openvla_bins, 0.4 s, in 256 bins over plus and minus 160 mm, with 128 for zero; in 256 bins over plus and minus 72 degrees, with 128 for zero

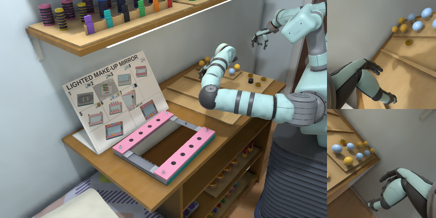R 548 -359 1588, 4 83 56, -79 -31 53, 34, tips 15 6 105, 18 73 105, 4 32 88. L 226 -139 1386, 5 83 55, 66 39 -65, 66, tips 13 0 104, 18 -79 106, 3 -79 105. Base. Camera 754, -5 -83 -56

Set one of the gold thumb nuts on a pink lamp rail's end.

128 128 128 128 128 128 107 128 128 128 128 128 128 128 128 128 155 76 198 128 131 130 209 128 128 128 128 128 128 128 128 128 128 128 128
